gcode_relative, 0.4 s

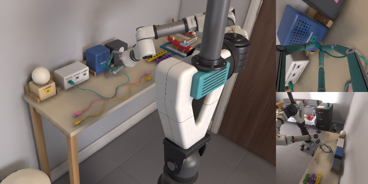R 678 -234 54, 73 8 -67, -67 -8 -74, 15, tips 0 -29 200, 6 1 198, -6 2 198. Base. Camera -318 578 831, 56 -59 -58, -68 -73 8

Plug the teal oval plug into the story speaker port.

G91 G1 X7.8 Y1.2 Z-2.1 A0.1 B0.4 C0.0 S13.2
